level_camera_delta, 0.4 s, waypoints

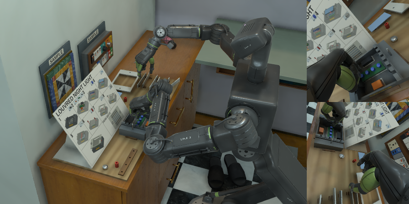R -25 1038 1600, 0 100 -1, -77 0 -64, 36, tips 15 11 124, 15 82 126, 6 43 74, -10 40 66, -22 39 59. L -54 1104 1337, -8 100 -4, 94 6 -33, 0, tips 22 -45 80, 17 -48 125, 6 -44 74, -10 -40 66, -23 -39 60. Base. Camera 1181, 1 61 80, 100 -2 0

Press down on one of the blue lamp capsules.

R500500501500500500501t500500500i500500500m500500500r500500499l500500500 L514511547505501491500t500500500i500501500m500501500r500500500l500500500 B500500500
